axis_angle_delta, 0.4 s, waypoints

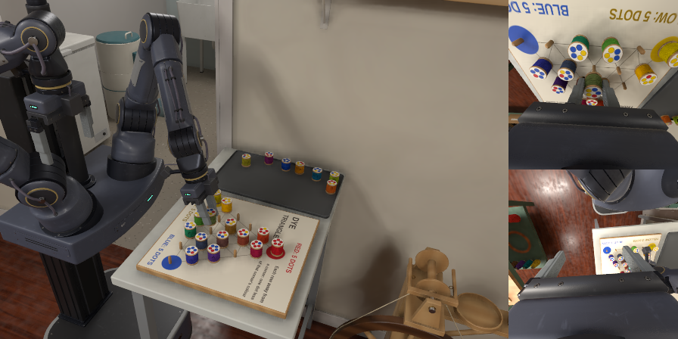R 220 -240 371, 0 0 -100, 0 100 0, 110. L 435 -31 86, 29 -1 -96, 3 100 0, 32. Base. Camera 813 -786 791, -27 79 -55, 94 35 4

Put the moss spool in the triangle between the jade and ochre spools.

right position: 0.0 0.0 0.0; rotation: -0.92 -0.32 0.22 0.1
left position: 0.0 0.0 -1.1; gripper: 2.4
base: 0.0 0.0 0.0
